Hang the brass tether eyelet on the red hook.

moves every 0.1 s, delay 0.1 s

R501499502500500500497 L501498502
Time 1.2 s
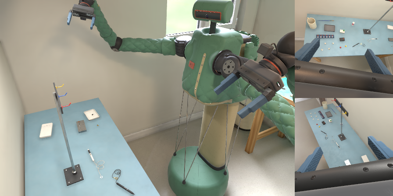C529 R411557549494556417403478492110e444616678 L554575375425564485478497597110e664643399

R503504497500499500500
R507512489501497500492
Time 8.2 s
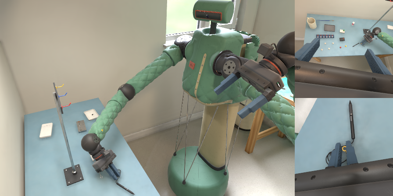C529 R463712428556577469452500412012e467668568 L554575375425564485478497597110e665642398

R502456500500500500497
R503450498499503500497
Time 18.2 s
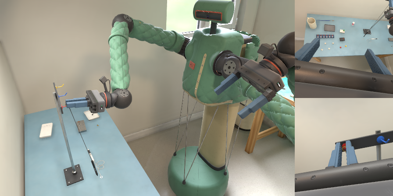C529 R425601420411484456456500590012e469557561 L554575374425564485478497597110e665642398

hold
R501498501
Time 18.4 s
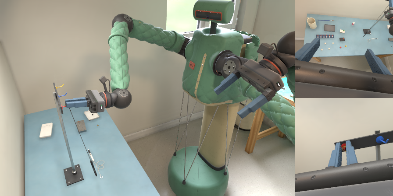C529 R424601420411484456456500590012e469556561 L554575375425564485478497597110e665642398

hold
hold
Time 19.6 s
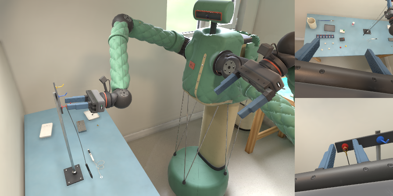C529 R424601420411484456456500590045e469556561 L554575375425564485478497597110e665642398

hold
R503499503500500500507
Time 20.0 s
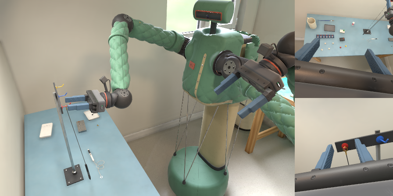C529 R425601420411485456456500590052e469556561 L554575375425564485478497597110e665642398

R523496514504500490500
R524496513506500487510e501491506
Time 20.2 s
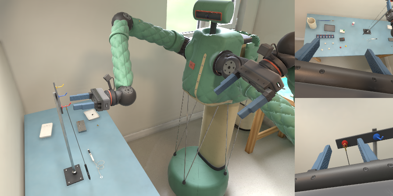C529 R430601423411490456456500590063e469554563 L554575374425564485478497597110e665642398

R524496513507500485500e502490506
R524496513508500485507e500492507
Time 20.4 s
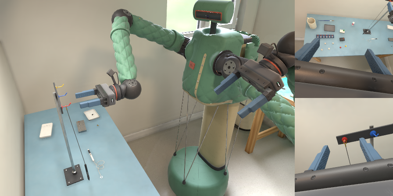C529 R435601425410501456456500590073e469551566 L554575375425564485478497597110e665642398

R523494513508500485500e500493507
R522493512507500485500
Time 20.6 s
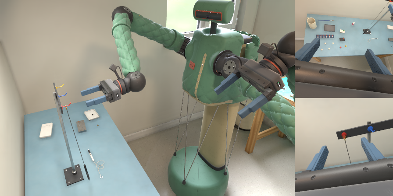C529 R440600428411514456456500590080e469548569 L554575375425564485478497597110e665642398

R518494510506500488500
R513495508504500492500
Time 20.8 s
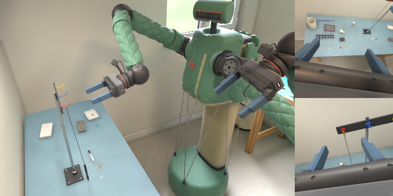C529 R445599430413525457456500590080e468545572 L554575375425564485478497597110e665642398

R506497505502500496500
hold
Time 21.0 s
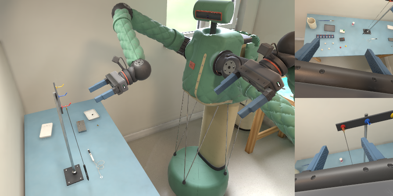C529 R447599431415530458456500590080e468544574 L554575375425564485478497597110e665642398

hold
hold
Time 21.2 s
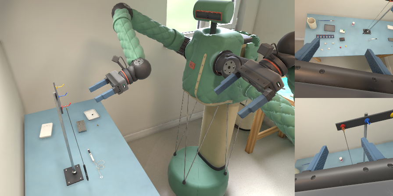C529 R447599431415531458455500590080e468544574 L554575375425564485478497597110e665642398

R501498502
hold
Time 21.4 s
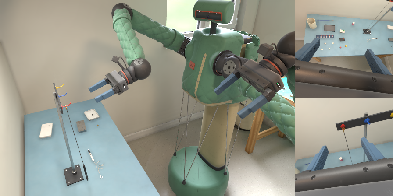C529 R447599431415531458456500590080e468544574 L554575374425564485478497597110e665642398

hold
hold
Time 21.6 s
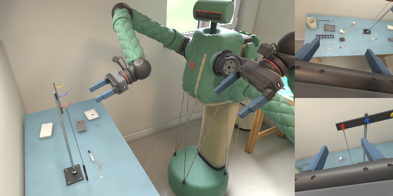C529 R447599431415531458456500590080e468544574 L554575375425564485478497597110e665642398

hold
hold
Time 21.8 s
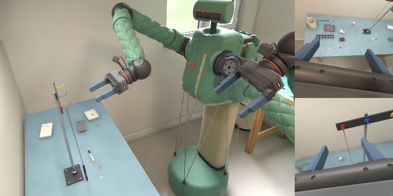C529 R447599431415531458456500590080e468544574 L554575375425564485478497597110e665642398

hold
hold
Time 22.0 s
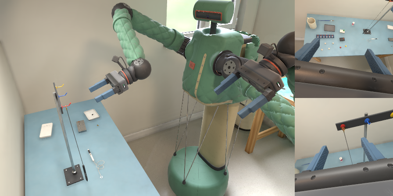C529 R447599431415531458456500590080e468544574 L554575375425564485478497597110e665642398

hold
hold
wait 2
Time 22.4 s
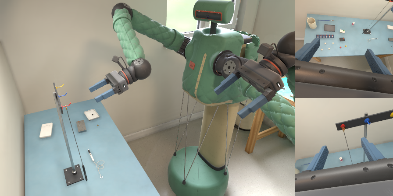C529 R447599431415531458456500590080e468544574 L554575375425564485478497597110e665642398

hold
hold
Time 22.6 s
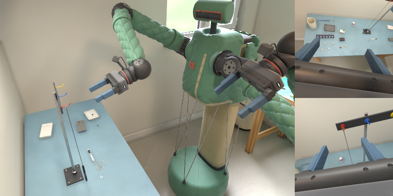C529 R447599431415531458456500590080e468544574 L554575375425564485478497597110e665642398

hold
hold
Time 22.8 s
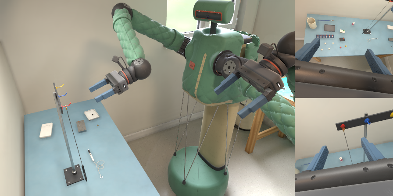C529 R447599431415531458456500590080e468544574 L554575375425564485478497597110e665642398

hold
hold
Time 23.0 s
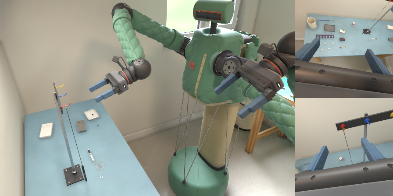C529 R447599431415531458456500590080e468544574 L554575375425564485478497597110e665642398

hold
hold
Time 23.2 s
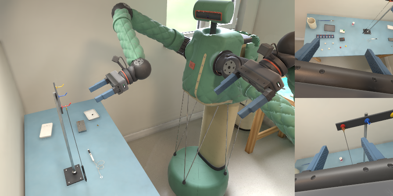C529 R447599431415531458456500590080e468544574 L554575375425564485478497597110e665642398

done
